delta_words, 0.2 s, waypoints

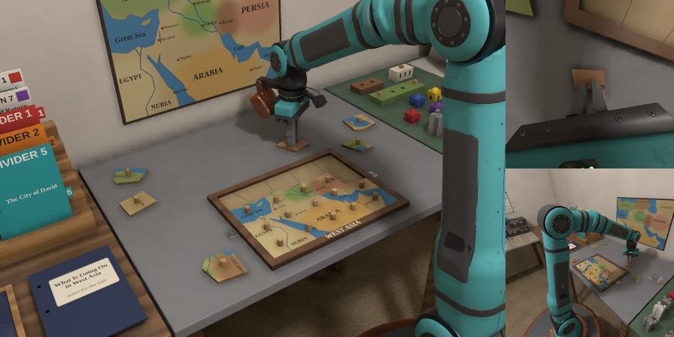R 66 682 1163, 1 100 0, -48 0 -88, 11. Camera 702, -3 55 83, 100 6 0

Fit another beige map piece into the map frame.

R up 7 tipaway 0 close 10
